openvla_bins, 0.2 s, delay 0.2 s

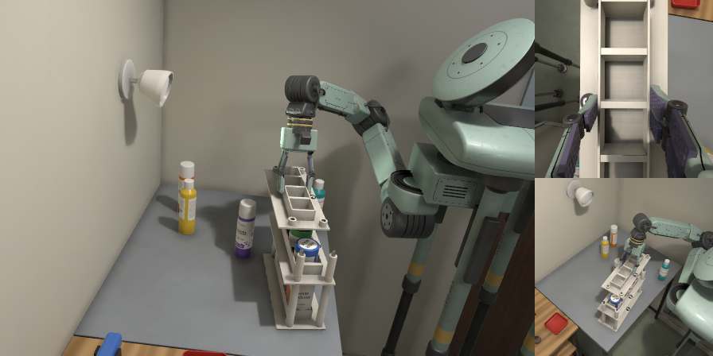R 70 22 1201, -7 99 11, -99 -6 -16, 57. Base. Camera 800, 11 -90 -43

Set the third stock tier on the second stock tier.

132 134 119 128 128 128 104 128 128 128
